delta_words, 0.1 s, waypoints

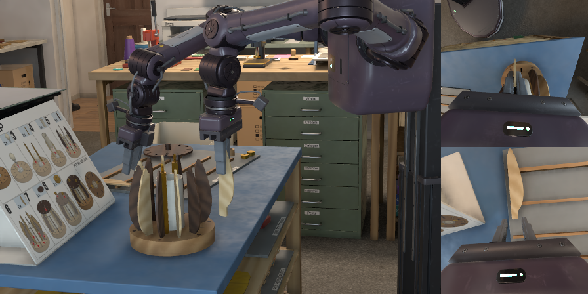R -257 506 1877, -24 97 11, 42 0 91, 31. L -10 409 1491, -1 100 5, -43 4 -90, 4. Base. Camera 574, -1 24 97, 100 4 0

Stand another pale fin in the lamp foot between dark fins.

R up 1 away 1 tipaway 0 L left 45 down 12 near 6 tipnear 3 ccw 11 tipright 1 close 4 B499500500
